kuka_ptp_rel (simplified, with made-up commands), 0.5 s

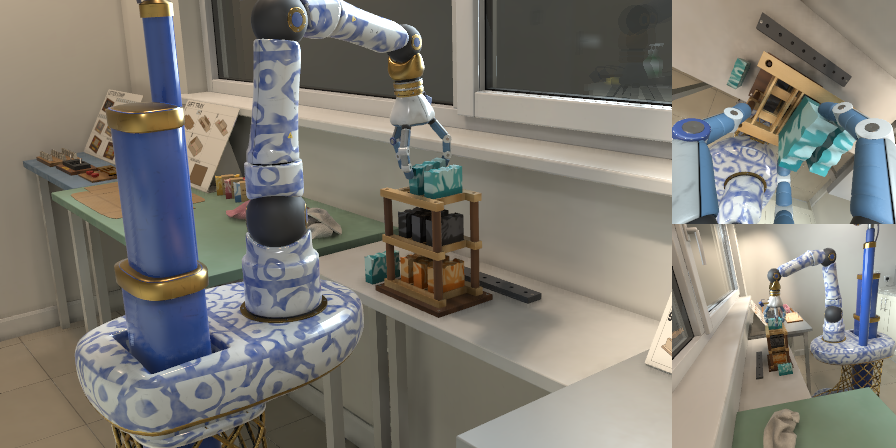R joints -53 1 -43 106 -2 68 102, 438 61 281, 9 -4 -100, -1 -100 4, 86, tips 0 -50 147, 45 25 147, -45 25 146. Torso joints 457. Base. Camera -615 -1195 627, 53 80 -27, 82 -57 -5

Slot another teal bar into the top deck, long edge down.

PTP_REL {A1 2.39, A2 4.91, A3 -0.80, A4 -3.85, A5 4.48, A6 4.02, A7 -4.55}
GRIP(71.1)
SET_index({index_x -1.3, index_y -0.3, index_z -0.2})
